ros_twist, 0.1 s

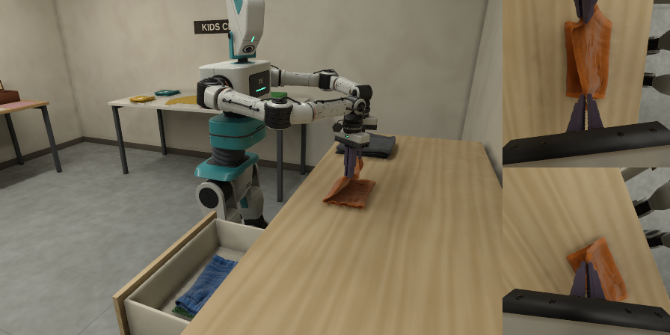R 541 -89 925, 0 0 -100, -81 59 0, 5. L 540 96 937, 0 0 -100, -99 -14 0, 6. Base. Camera 740 -1341 1436, -41 84 -36, 91 42 -3

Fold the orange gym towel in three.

right_twist: {linear: {x: -0.044, y: -0.001, z: 0.031}, angular: {x: 0.00, y: -0.01, z: 0.08}}
right_gripper: {position: 0.006}
left_twist: {linear: {x: -0.039, y: 0.005, z: 0.029}, angular: {x: 0.00, y: 0.02, z: 0.11}}
left_gripper: {position: 0.005}
cmd_vel: {linear: {x: 0.000, y: 0.000}, angular: {z: 0.00}}
